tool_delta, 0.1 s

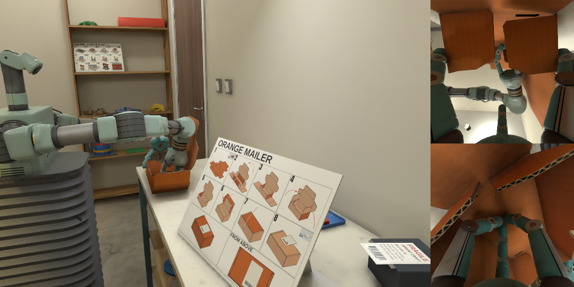R -191 434 1188, -26 96 9, -71 -26 66, 6, tips 0 -8 144, 12 6 147, -10 7 146. L -241 357 1305, 28 34 -90, 78 47 42, 142, tips 0 95 139, 83 -48 138, -72 -42 145. Base. Camera 451, 0 23 97, 100 2 0

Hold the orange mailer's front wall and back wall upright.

R503501516509484500512t500480508i500500500m499498501 L500500501500500500500t500496502i496503503m498499499 B500500500
